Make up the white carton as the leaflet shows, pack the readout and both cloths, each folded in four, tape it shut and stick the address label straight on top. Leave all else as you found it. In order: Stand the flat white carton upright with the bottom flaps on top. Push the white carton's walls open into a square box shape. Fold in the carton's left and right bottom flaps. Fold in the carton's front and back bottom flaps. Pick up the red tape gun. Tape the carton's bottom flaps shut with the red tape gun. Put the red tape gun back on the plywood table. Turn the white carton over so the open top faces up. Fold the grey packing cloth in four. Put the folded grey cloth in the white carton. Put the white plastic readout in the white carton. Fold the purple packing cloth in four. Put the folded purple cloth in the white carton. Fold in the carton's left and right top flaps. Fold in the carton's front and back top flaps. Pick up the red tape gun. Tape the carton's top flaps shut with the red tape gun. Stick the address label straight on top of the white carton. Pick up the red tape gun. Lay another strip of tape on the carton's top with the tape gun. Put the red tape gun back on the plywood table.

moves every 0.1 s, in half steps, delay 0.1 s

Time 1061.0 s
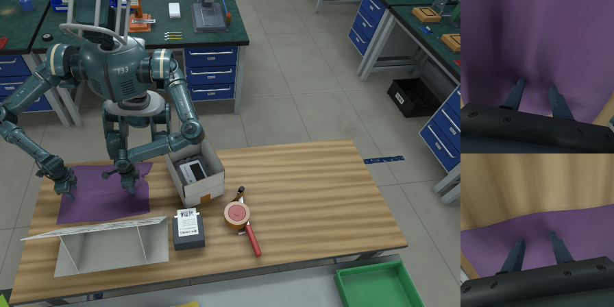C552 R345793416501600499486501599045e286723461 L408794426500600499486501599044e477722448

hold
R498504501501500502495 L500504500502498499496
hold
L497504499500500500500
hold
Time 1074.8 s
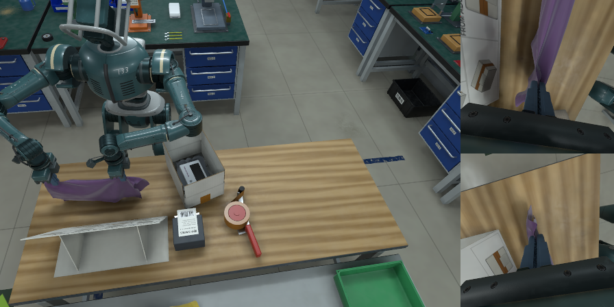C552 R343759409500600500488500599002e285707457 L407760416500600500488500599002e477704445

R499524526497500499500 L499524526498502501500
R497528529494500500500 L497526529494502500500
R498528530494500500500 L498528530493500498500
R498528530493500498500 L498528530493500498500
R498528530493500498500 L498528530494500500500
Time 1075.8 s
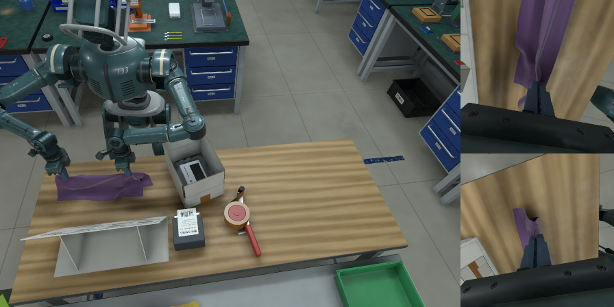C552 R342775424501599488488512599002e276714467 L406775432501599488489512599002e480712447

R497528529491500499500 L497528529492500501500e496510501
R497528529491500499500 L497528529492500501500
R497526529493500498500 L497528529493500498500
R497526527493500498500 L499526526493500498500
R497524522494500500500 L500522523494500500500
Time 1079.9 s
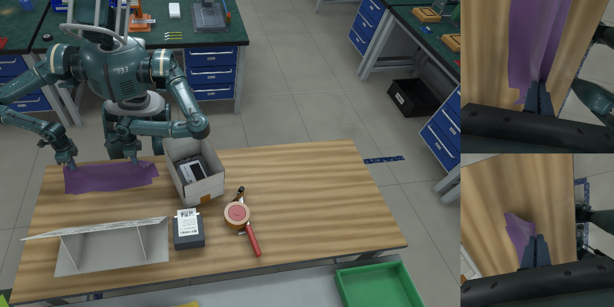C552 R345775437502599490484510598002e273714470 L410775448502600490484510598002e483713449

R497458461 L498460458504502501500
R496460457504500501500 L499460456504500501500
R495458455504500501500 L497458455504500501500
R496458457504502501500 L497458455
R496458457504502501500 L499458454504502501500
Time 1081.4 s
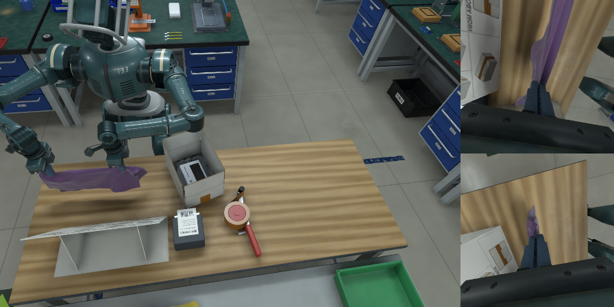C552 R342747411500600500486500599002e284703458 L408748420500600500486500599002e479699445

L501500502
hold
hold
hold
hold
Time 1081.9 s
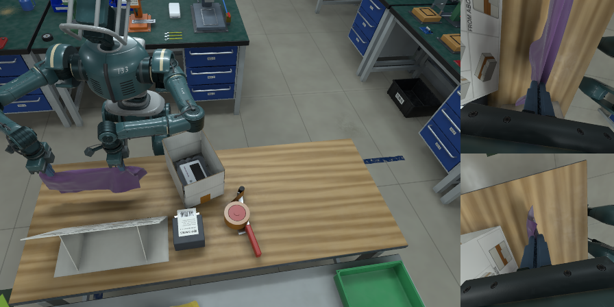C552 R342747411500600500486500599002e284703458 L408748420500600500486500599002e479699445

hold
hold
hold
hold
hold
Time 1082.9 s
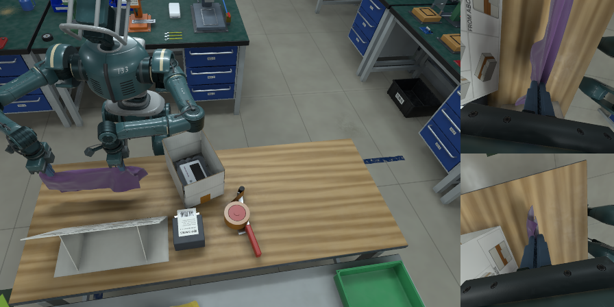C552 R342747411500600500486500599002e284703458 L408748420500600500486500599002e479699445

hold
hold
hold
R497508484 L498508484
R493514468 L495514468500502500500
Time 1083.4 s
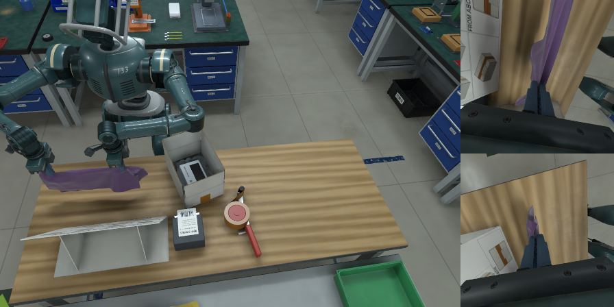C552 R342747411500600500486500599002e284703458 L408748420500600500486500599002e479699445

R491518463 L493518462
R494518464 L491518463
R494518464500502500500e515496488 L493518462
R494518464e517500488 L493518462
R494516464e519506487 L492516460
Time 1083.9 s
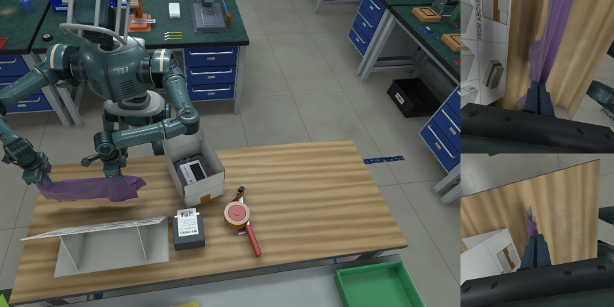C552 R341752402501600500487500599002e287704455 L406753411500600500487500599002e474701443

R493516468e514502491 L492516465
R495516485e507506495 L495518485
R499516504e497512503 L497518503
R500516513e493506505 L500516511
R498518511 L500516513
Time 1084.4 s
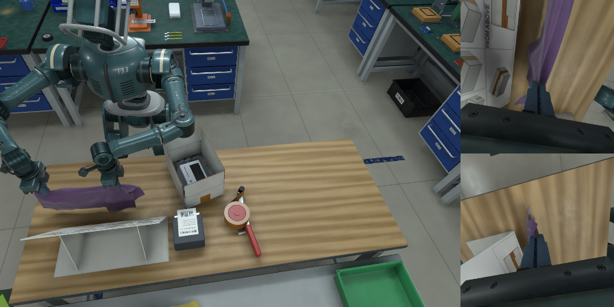C552 R339756396501600500487500599002e290706454 L405757405500600500487500599002e470703442

R498516511 L500516511
R499518515 L498518513
R499518522498500501500 L500520523500502500500
R500520530496500501500 L500520530497502499500
R501522534496500499500 L501518534496500499500
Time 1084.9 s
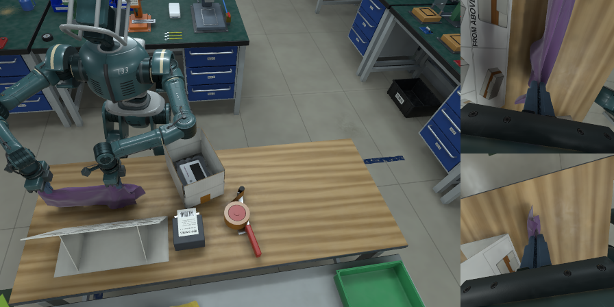C552 R339761401500600499487501599002e287708456 L404762409500600500488500599002e471706443

R499522534496500499500 L500520536496500499500
R499520534497500499500 L499522534496500499500
R499520534497500499500 L501520534e510504505
R501520534496500499500 L501520534496500499500e508502504
R499522534496500499500 L499522534496500499500
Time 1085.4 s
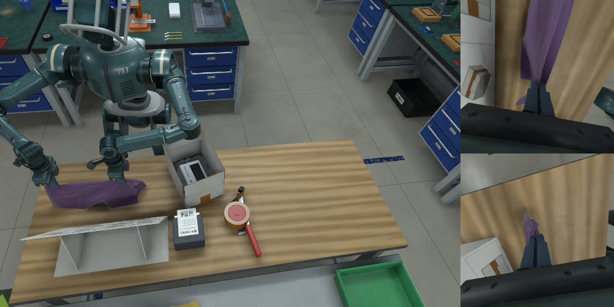C552 R339767410501600495487505599002e281711461 L404768418501600495488505599002e475708444

R499524534496500499500 L499524534496500499500
R499528534494500500500 L499528534496500499500
R497530533494500500500 L499530534494500500500
R497530533493500498500 L497530533494500500500
R497530535493500498500 L497530533493500498500
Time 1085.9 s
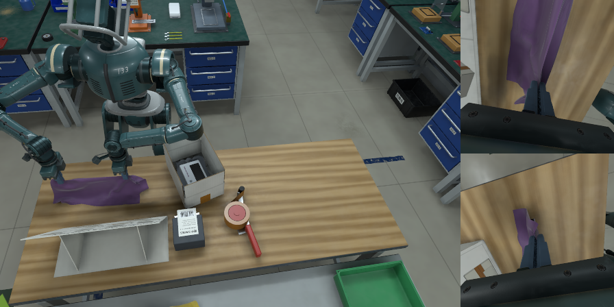C552 R339774419501599489487511599002e276714467 L404775428501599490488510599002e477712446

R497530535494500500500 L497530533493500498500
R497530533494500500500 L497532535494500500500
R498530530493500498500 L497530533494500500500
R499524526493500498500 L499524526493500498500
R498520518496500499500 L500518519495500498500
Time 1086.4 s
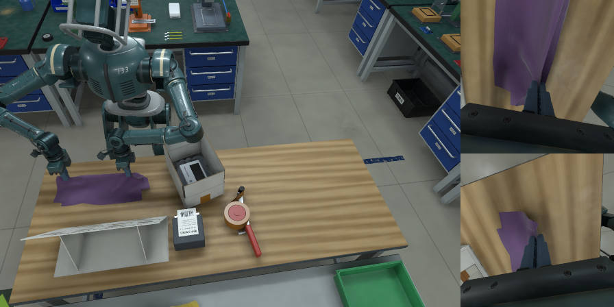C552 R338783428502598483488517598002e271717474 L403784437502599483488517598002e476717446

R499518515496500499500 L499516515496500499500
R498516513494500500500 L498516513494500500500
R499516515494500500500 L499516515494500500500
R499516515493500498500 L499516515494500500500
R498512513 L498514513496500499500
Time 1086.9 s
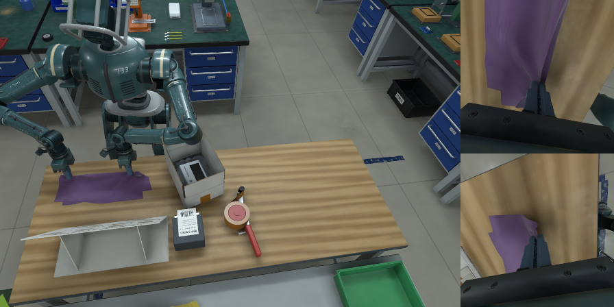C552 R338788433503597478488522597002e270719477 L403789441502597478488522597002e475720447

R498510513 L500512513
R500510511 L500510511
R499510509 L500508511
L500506506
R499502504
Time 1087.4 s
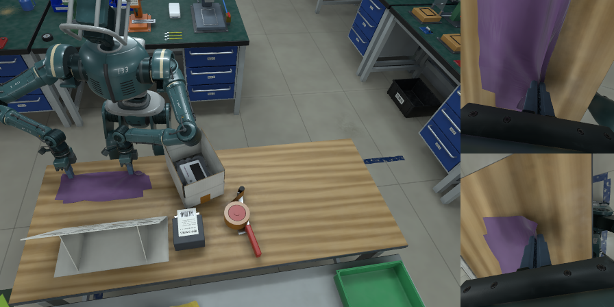C552 R337791436503597476488525596002e269720480 L403792445503597476488524596002e474723447

hold
hold
R501500502500500500528 L499500503500500500528
R499500504 L500500506
R498500507 L501500508
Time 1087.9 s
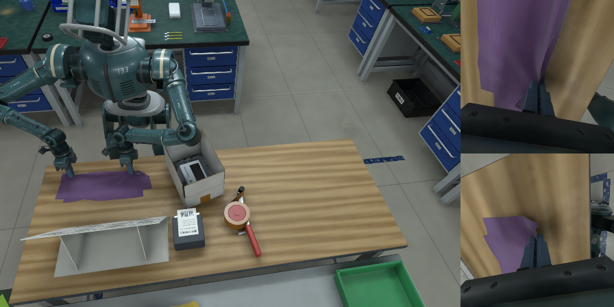C552 R337791437503597476488524596006e268720480 L403792445503597476488524596003e474723447

R499500509 L501500508
R500500506 L498500507
R500500506 L498500507
R498500507 L498500507
R499500509 L499500509
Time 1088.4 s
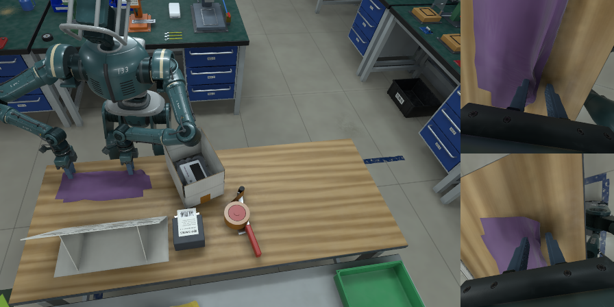C552 R337791439503597476488525596030e268720481 L402792447503597476488524596030e473724447

R500498513 L500498513
R500498517 L500496517
R498498518 L498496518
R498496518 L498498518
R498496520 L498498520
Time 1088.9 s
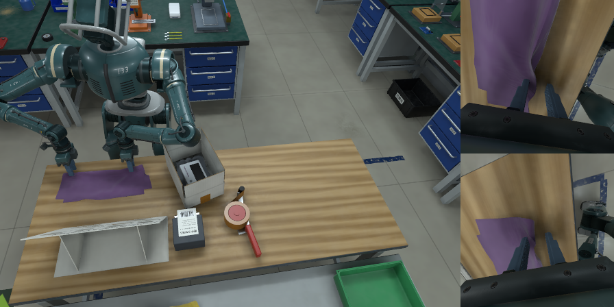C552 R337791443504597476488525596030e267720483 L402792451503597476488524596030e472725447

R498498520 L500498517
L500498511
R501500502
hold
hold
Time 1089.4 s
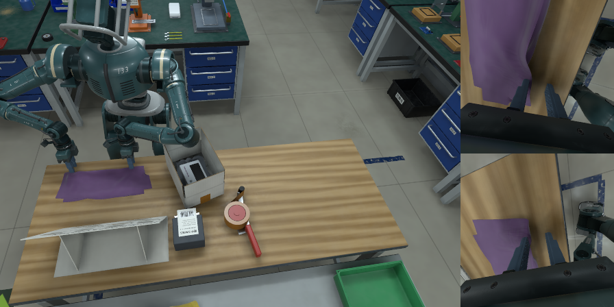C552 R336791446503597476488524596030e266720485 L402791454503597476488524596030e471726447

R497482486507500502500 L505482485506500500500
R495464474511500502500 L512464473513500500500e524462496
R496458470513500502500e508472474 L514458468513498502500
R496462470513500502507e507478476 L514462468513498502500
R494480466511500500500e510490480 L516480461511500502500
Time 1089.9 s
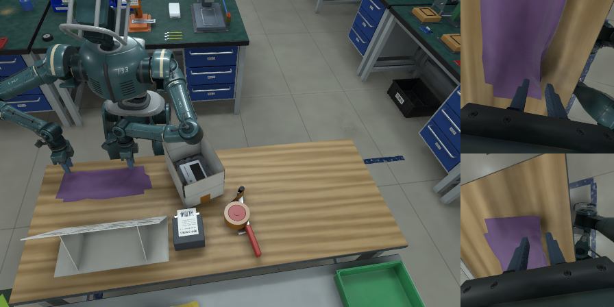C552 R336783441502599484488516598030e267716481 L404784449502599484487516598030e476719447

R495500461509500501500 L516498454509500501500
R492506458507502502500 L516506450506500500500
R492506458504504501500 L516508450507500502500
R492508458504504501500 L517508452509500501500
R494508458506502500500 L517508452509500501500
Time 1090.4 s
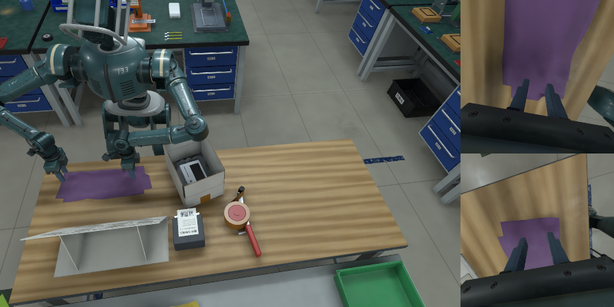C552 R334783430501600491489509599037e270715475 L409784436501600493487507599030e482716449

R492506458506502500500 L516506450507500502500
R492506458504502501500 L516506450507500502500
R492508460505504502500 L514508450506500500500
R493506462505504502500 L514508455506500500500
R496504476 L509504471504500501500
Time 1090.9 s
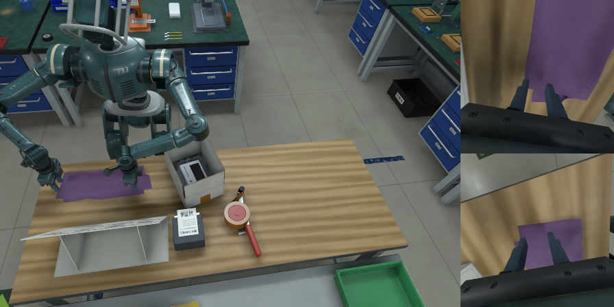C552 R332785419500600497492503600037e275717469 L413786422500600500487500599030e482716449

R497502492502500499500
hold
L500500500
R503500497498500501500
R512504479 L504504492497498499500
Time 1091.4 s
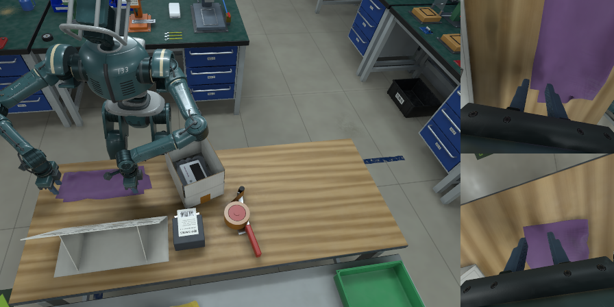C552 R331785416500600498492502600037e276717468 L414786420500600502487498599030e482716449

R522510460496500499500 L505510485496496499500
R528512452496500499500 L505512483494496500500
R528512452496500499500 L505512485493496498500
R528510452494500500500e537502468 L505512485493496498500
R526510455 L505510485496496499500
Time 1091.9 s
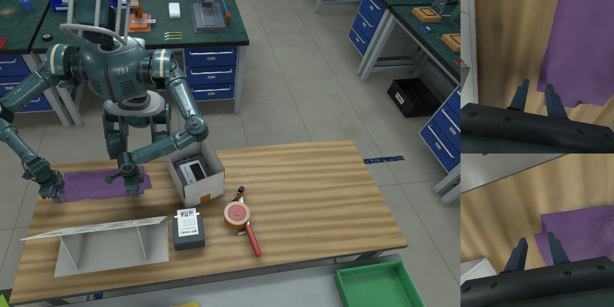C552 R338788405501600495492505600037e284719461 L416788416501600497484503599030e482717449

R518506473 L505506490
R506502492497500499500 L501502497498498501500
R499500498 L498500501
hold
R500502500
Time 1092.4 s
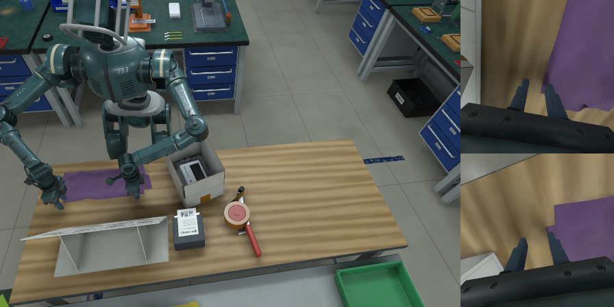C552 R341789400501600493492507599037e288720457 L416789415501600495481505598030e482717449

R501506502 L500506500
R500512500 L500512500
R500514500 L499516498
R500514500 L501516497
R500514500 L501514497
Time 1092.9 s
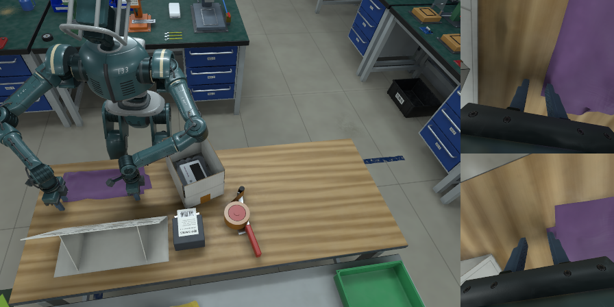C552 R341791400501600493492507599037e289721457 L416792414501600495482505598030e481718449

R500514500 L501512497
L499508498
hold
hold
L506504500
L511504502
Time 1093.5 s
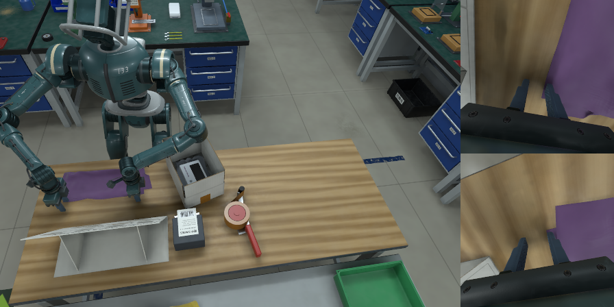C552 R341793400501600493492507599037e289722457 L416794414501600495482505598030e481720449

L514504504
L516504503
L516504503
L517504505
L517504505
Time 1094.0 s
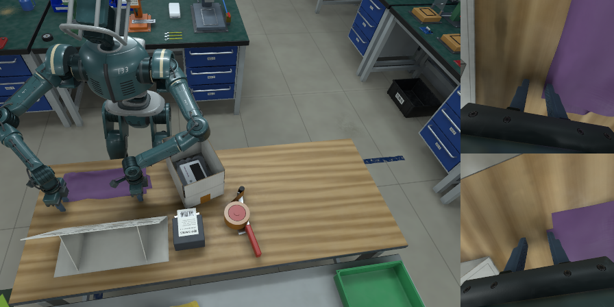C552 R341793400501600493492507599037e289722457 L419794415500600495481505598030e484719450

L516504503
L516504503
L516504503
L516504503
L516504503
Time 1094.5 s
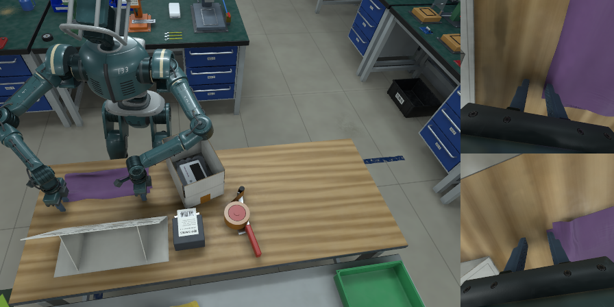C552 R341793400501600493492507599037e289722457 L423794415500600495481505598030e487719452

hold
L505504502
hold
hold
L503504501501500497503
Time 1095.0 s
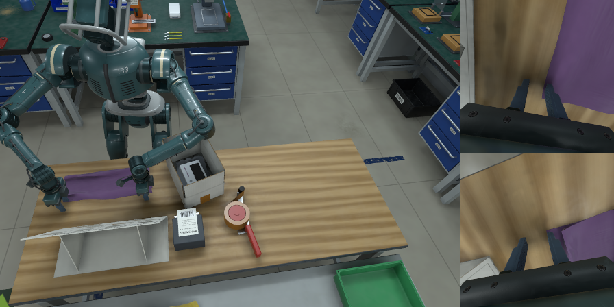C552 R341793400501600493492507599037e289722457 L425794416500600495481505598030e488719453

L503504501501500497503
L501504502500500500500
hold
R500502500 L501502502
R500490500 L501490502
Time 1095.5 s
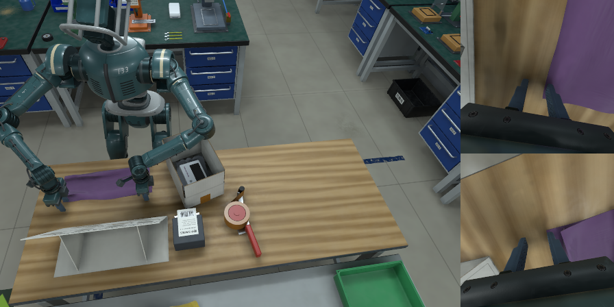C552 R341793400501600493492507599037e289722457 L425794416501600495481505598033e488719453

R500476500 L500476500
R499466498 L500466500
R498466501 L498466501500498500531e503478497
R494472506501500497500 L487478505500488500500
R488476513502500495500 L474490509500474500500
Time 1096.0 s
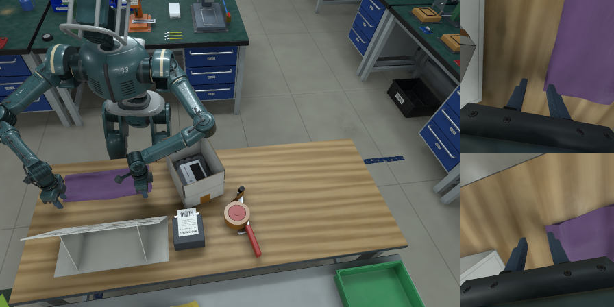C552 R341786401501600493492507599037e288719458 L425787416501600495480505598041e489715453

R484478516502500493500 L469494513502468499500
R486478515502500493500 L469494515503470501500
R486478515502500493500 L469494513501468502500
R486480515504500492500 L469492513500468500500
R484480516504500492500 L469492513500470500500
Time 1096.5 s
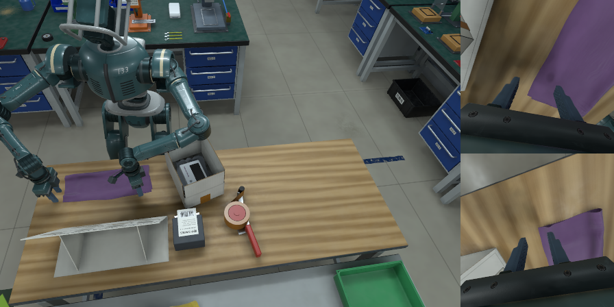C552 R337780405507600494492506600037e282717462 L416785420502600496452504587064e484716450

R484478516502500493500 L469494513501468502500
R484478516502500493500 L469494513501468502500
R486478515502500493500 L469492513501468502500
R486478515502498493500 L469492513501470502500
R485478518502498495500 L470494512503468501500
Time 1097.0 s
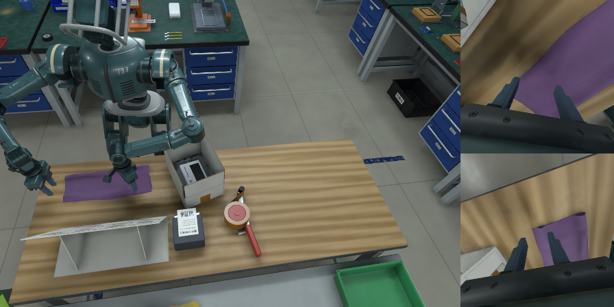C552 R332773409514599496492505600037e276714468 L407783423501600497428503569064e478718447

R485478518504500494500 L469494513502468499500
R486478515504500492500 L469494513500468500500
R486478514502500493500 L469494513501470502500
R486478515502500493500 L469494513501470502500
R486478515502500493500 L468492511500468500500
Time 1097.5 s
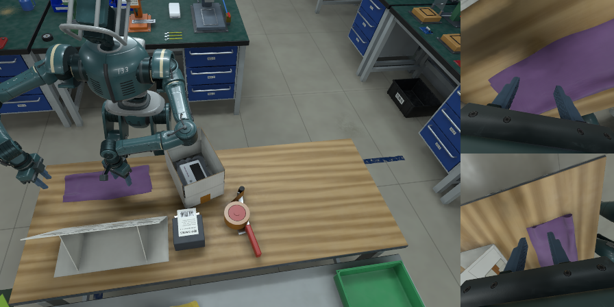C552 R328767414520598498492503600037e271712473 L399781427501600498410502545064e471719445

R484478516502500493500 L468492511500468500500
R484478516502500493500 L470494512501468502500
R486478515502500493500 L470494512501468502500
R486478515504500492500 L469494513501470502500
R484478516504500492500 L469494513503470501500
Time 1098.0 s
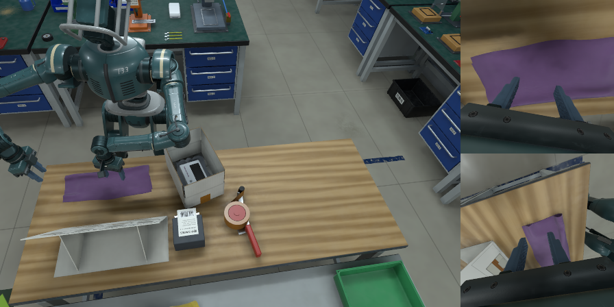C552 R324761418527596500492502600037e266710479 L390779430501600499401501515064e464721444

R486478515502500493500 L469492513502468499500
R486476515502500493500 L469492513500468500500e471498495
R484478516502500493500 L469494513501470502500e473500497
R486480514502500495500 L472494510501472502500e476502498
R493488509 L483496506500482500500
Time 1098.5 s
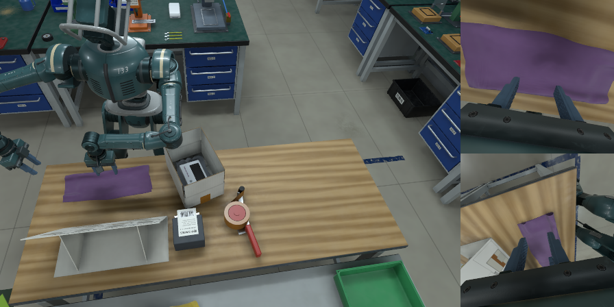C552 R320755423533594502492501600037e263708486 L381777434500600500401500485064e456722442

L494498502
hold
hold
R500500500 Le503488497
Le501466491
Le498450488
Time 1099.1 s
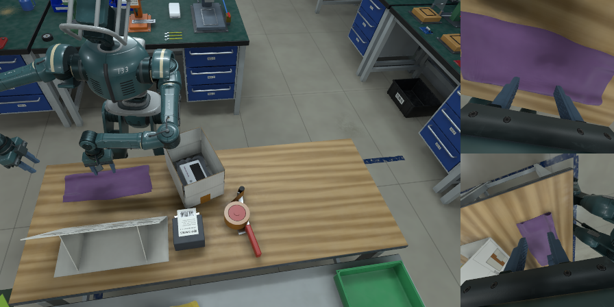C552 R319754423534594503492500600037e262707487 L380777434500600500402500480064e454721442

Le494448489
Le493454492
L500500500
hold
hold
